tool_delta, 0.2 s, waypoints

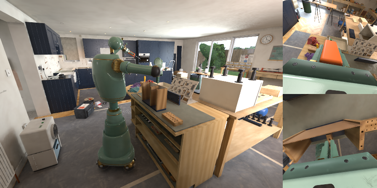R 173 287 1242, 1 100 -1, 43 -1 -90, 6. L -145 -6 1893, 78 48 40, 44 2 -90, 42. Base. Camera 1431, 0 32 95, 100 1 0

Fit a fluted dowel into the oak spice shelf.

R499499504500500500494 L501500499500500500490 B500500500
